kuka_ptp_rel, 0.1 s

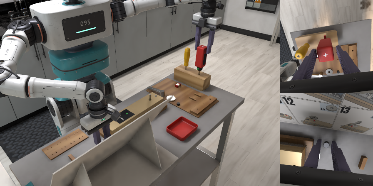R joints 81 37 -94 91 -98 81 -129, 493 -179 13, 0 0 -100, 7 -100 0, 28. L joints 110 72 -96 87 -84 103 -71, 446 467 213, 0 0 -100, 100 6 0, 56. Torso joints 391. Base. Camera 1088 -489 696, -64 53 -55, 65 76 -2

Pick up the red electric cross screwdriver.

L: PTP_REL {A1 -1.71, A2 0.66, A3 -0.52, A4 0.97, A5 -0.56, A6 -2.13, A7 0.34}
